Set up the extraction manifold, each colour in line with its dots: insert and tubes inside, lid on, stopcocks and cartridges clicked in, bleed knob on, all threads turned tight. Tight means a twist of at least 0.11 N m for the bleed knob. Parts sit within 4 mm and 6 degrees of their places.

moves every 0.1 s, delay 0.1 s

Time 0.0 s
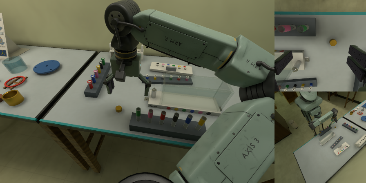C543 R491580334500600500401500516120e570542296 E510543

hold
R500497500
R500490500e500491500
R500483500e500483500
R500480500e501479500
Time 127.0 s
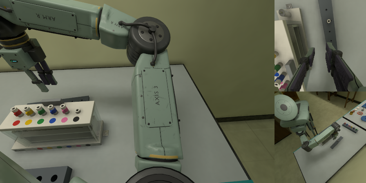C545 R417576333500600499511501599026e505535326 E526546

R479530511501546500500e483512505
R479530511501545501500e484506502
R481529509501542501500e485507501
R483527508500539501500e485517505
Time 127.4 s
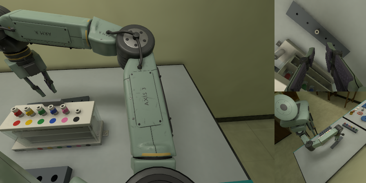C545 R408589337500600500569500573026e498540327 E526546

R484526507500536500500e486519505
R486524507500532500500
R489519505501525500500
R491514503501519501500
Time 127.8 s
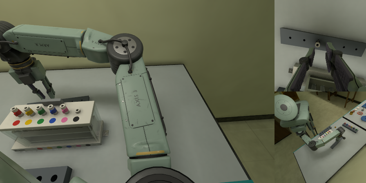C545 R402599340501600500595500532026e491546329 E526546

R495508502500511501500
hold
hold
hold
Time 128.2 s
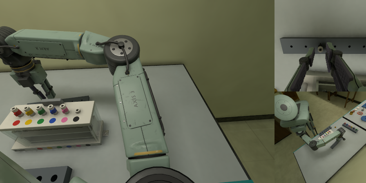C545 R400602341500600500598500519026e489547329 E526546

R500506499500500500500
R500514498500501500500
R500518499
R500517500500500500481
R500511500
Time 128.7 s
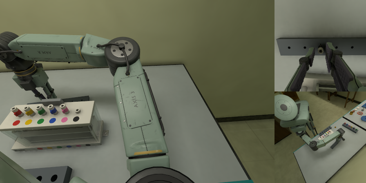C545 R400606340500600500598500518026e490549329 E526546

R500506500
R500502500
hold
hold
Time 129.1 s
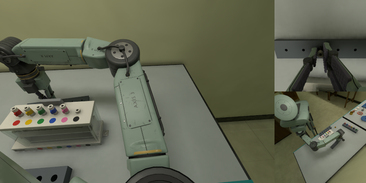C545 R400609340500600500598500518013e490550330 E526546

R500495500
R501489500
R503482500500496500500
R506478499501491500500
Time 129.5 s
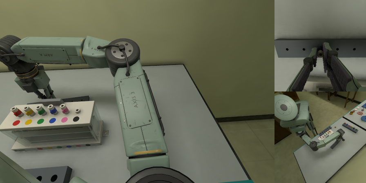C545 R400607340500600500598500518012e490549329 E526546

R510475497500485500500
R515473494500480499500
R519473492500474499500
R522471491500469500500
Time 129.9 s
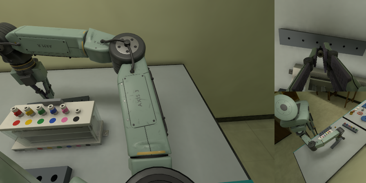C545 R404598339500600500593500537012e493545329 E526546

R525470489499465500500
R527470488499463499500
R529469486500459499500
R529471486500458499500
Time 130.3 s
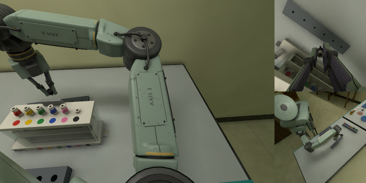C545 R414585335499600500564500576012e503541328 E526546

R531472485500456499500
R532473484499455499500e522505501
R532475483499455499500e520508502
R531478483499456499500e522500498
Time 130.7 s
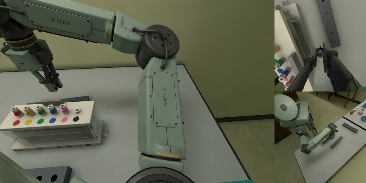C545 R427573329499600501508499600012e513541328 E526546

R531481481499455499500e523495495
R530483480500455499500e525493493
R528488480500456500500e523495493
R527492480499457499500e524493491
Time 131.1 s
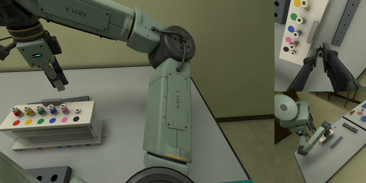C545 R440565321499600501447499585012e523540327 E526546

R525496479499459499500e521499494
R522499480499461499500e519499494
R517503481499464499500e515503497
R514506483499468499500e514500495
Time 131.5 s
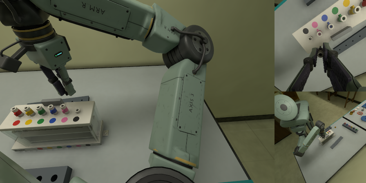C545 R450563313500600500409499541012e532539324 E526546

R509509486499473500500e509504499
R504511489500478500500e503509504
R500512493500484500500e499508504
R497512497500489500500e500504501
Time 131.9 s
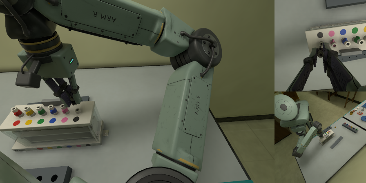C545 R454566307500600500400500501012e536541324 E526546

R498507499e501501500
hold
hold
hold
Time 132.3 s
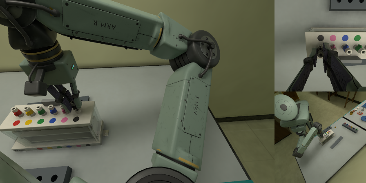C545 R454569306500600500400500492012e536542324 E526546

R499503500
R499505500500501500500
R500508500
R500510500
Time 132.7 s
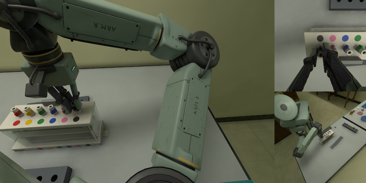C545 R454570306500600500400500492012e536542324 E526546

R500514500
R500516500
R500516500
R500516500499500499500
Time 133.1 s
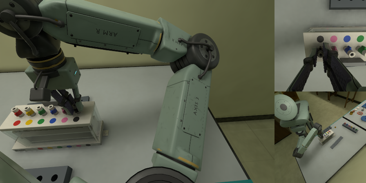C545 R454573306499600501400499493013e536544325 E526546

hold
hold
R500507500
R500501500499500499510
R500499500499500500508
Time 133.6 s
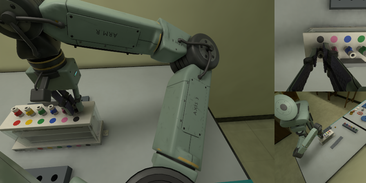C545 R454573306500600500400500493012e536544325 E526546

R500499500500500500500
hold
hold
hold
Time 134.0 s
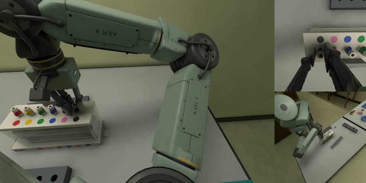C545 R454573306500600500400500493020e536544325 E526546

R500493500
R500485500
R500480500
R500480500
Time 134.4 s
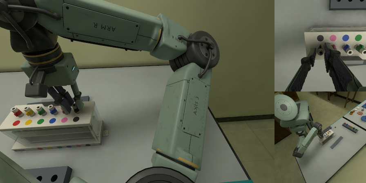C545 R454569306500600500400500493020e536542324 E526546

R500481500
R500483500500500500512
R500486500
R500489500
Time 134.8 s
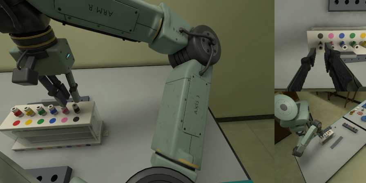C545 R454561306500600500400500493024e534538323 E526546

R500494500
hold
hold
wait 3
B499501500
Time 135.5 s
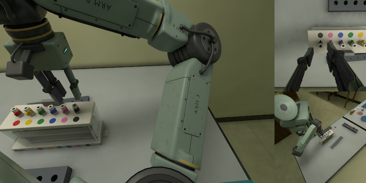C545 R454559306500600500400500493032e534537322 E526546

B496504500
B492508500
B488512500
B483516500
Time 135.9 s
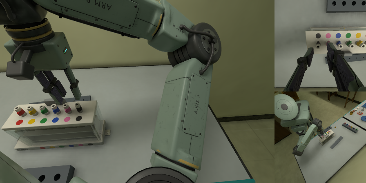C545 R454559306500600500400500493032e534537323 E526546

B479520500
B475524499
B472528499
B469531500
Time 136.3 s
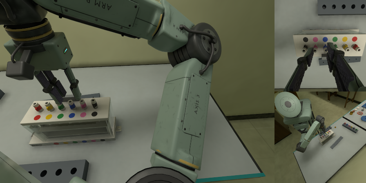C545 R454559306500600500400500493032e536537323 E526546

B466533500
B462537500
B459539499
B457542499
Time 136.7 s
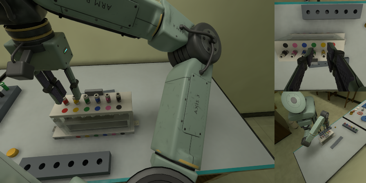C545 R454559306500600500400500493032e536537323 E526546

B456543499
B455544500
B453546500
B452546499
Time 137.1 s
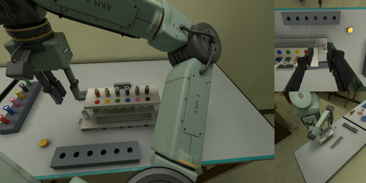C545 R454559306500600500400500493032e537537323 E526546

B451547499
B453546499
B453547500
B453546500
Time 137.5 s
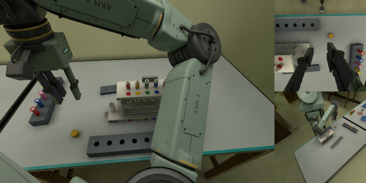C545 R454559306500600500400500493032e537537323 E526546

B454545500
B457542499
B459540499
B460538499
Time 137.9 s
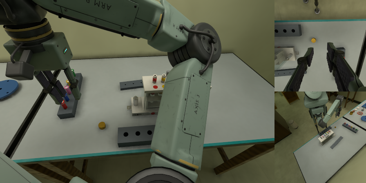C545 R454559306500600500400500493032e536537323 E526546

B464535500
B467532500
B471528500
B474525499
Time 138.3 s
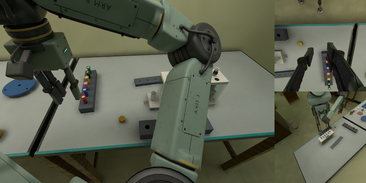C545 R454559306500600500400500493032e536537323 E526546

B478522499
B482518500
B486514500
B490510500
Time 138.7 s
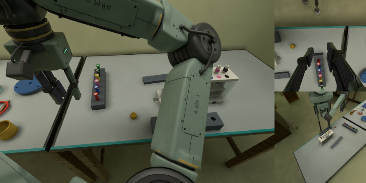C545 R454560306500600500400500493032e535537323 E526546

B494505500
hold
hold
hold
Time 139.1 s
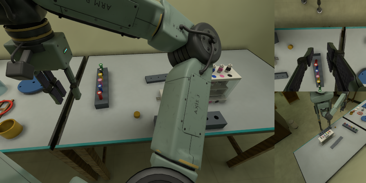C545 R454559306500600500400500493032e534537322 E526546

hold
hold
hold
R500504511500501500500
R499509524500502500500
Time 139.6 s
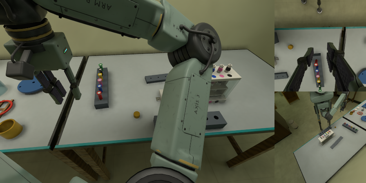C545 R454560306500600500400500493032e534537322 E526546

R498514537500503500500e507505500
R498517544500504500500e509500497
R498520552500504500500e506505500
R498522558501505500500
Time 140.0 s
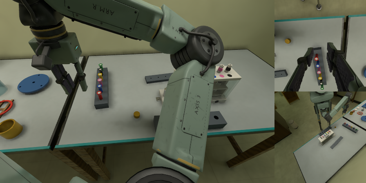C545 R453566322500600499400500498032e536539323 E526546

R497524562501505500500
R497525565501505500500
R497526566501505500500e490511508
R497526564501505500500e487502505
